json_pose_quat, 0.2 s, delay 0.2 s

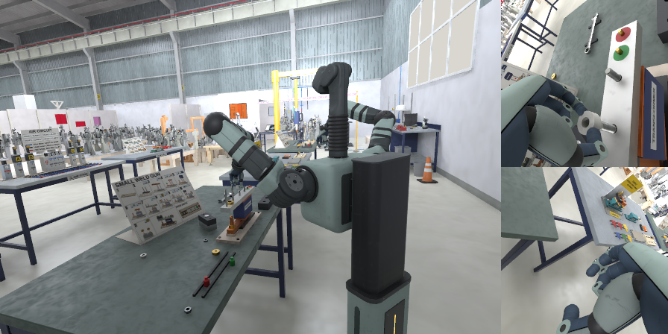R 509 -409 314, 0 0 -100, 98 -20 0, 26, tips 13 13 91, 13 66 91, 5 37 62, -8 34 55. L 500 153 194, 0 0 -100, -100 9 0, 10, tips 15 -23 91, 15 -53 92, 5 -38 52, -8 -36 47. Base. Camera -544 706 518, 84 -50 -19, -52 -85 -6
{"right": {"position": [0.509, -0.409, 0.314], "rotation": [0.002, 0.774, 0.633, 0.001], "gripper": 0.026, "thumb": [0.013, 0.013, 0.091], "index": [0.013, 0.066, 0.091], "middle": [0.005, 0.037, 0.062], "ring": [-0.008, 0.034, 0.055]}, "left": {"position": [0.500, 0.153, 0.194], "rotation": [0.000, 0.676, -0.737, 0.002], "gripper": 0.010, "thumb": [0.015, -0.023, 0.091], "index": [0.015, -0.053, 0.092], "middle": [0.005, -0.038, 0.052], "ring": [-0.008, -0.036, 0.047]}, "base": [0.000, 0.000, 0.000]}

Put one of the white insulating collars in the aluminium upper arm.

{"right": {"thumb": [0.013, 0.012, 0.091], "ring": [-0.008, 0.034, 0.056]}, "left": {"position": [0.500, 0.152, 0.191], "rotation": [0.000, 0.678, -0.735, 0.003], "gripper": 0.000, "thumb": [0.015, -0.028, 0.088], "index": [0.016, -0.046, 0.089]}}
